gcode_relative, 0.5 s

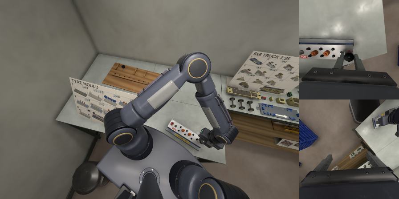R 332 -431 1157, 1 0 -100, 29 96 0, 110. L 293 -162 867, 1 0 -100, -6 -100 0, 31. Base. Head 35 61. Camera 26 35 1577, 39 27 -88, 57 -82 0

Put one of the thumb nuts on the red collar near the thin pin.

T2 G91 G1 X0.9 Y0.2 Z-0.3 A-0.1 B0.2 C-44.1 S0.3
